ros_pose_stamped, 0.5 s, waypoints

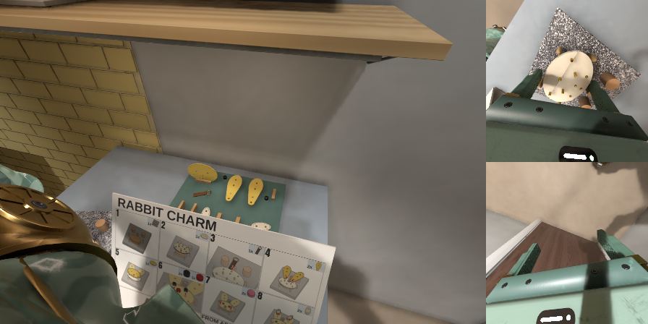R 169 -628 55, 0 0 -100, 50 86 0, 110. L 52 579 61, -1 0 -100, 52 86 0, 91. Base. Head 40 41. Camera 116 54 604, 58 48 -66, 64 -77 0
right_pose: {position: {x: 0.1690, y: -0.6281, z: 0.0545}, orientation: {x: -0.260, y: -0.966, z: -0.001, w: 0.002}}
right_gripper: {position: 0.1100}
left_pose: {position: {x: 0.0519, y: 0.5791, z: 0.0612}, orientation: {x: -0.268, y: -0.963, z: 0.000, w: 0.003}}
left_gripper: {position: 0.0908}
base: {forward: 0.0000, left: 0.0000, turn_left: 0.000}
head: {pan: 0.699, tilt: 0.721}

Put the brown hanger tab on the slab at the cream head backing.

right_pose: {position: {x: 0.1690, y: -0.6280, z: 0.0546}, orientation: {x: -0.260, y: -0.966, z: -0.001, w: 0.002}}
left_pose: {position: {x: 0.0864, y: 0.5786, z: 0.0842}, orientation: {x: -0.353, y: -0.936, z: 0.002, w: -0.001}}
left_gripper: {position: 0.0700}
head: {pan: 0.696, tilt: 0.721}
